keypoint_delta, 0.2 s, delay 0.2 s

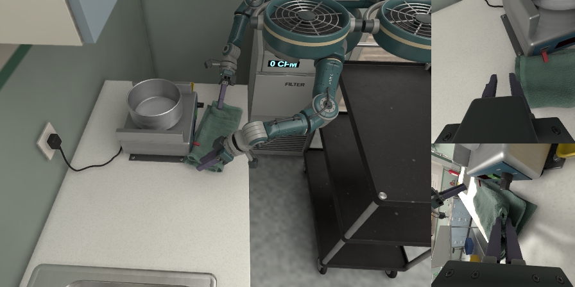R 13 851 852, -21 49 -85, -16 84 52, 6. L -45 807 552, -65 75 9, 27 12 96, 24. Camera 1796, 0 79 62, 100 0 0

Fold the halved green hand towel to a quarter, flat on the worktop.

R491482507499496498499504502 L500500500
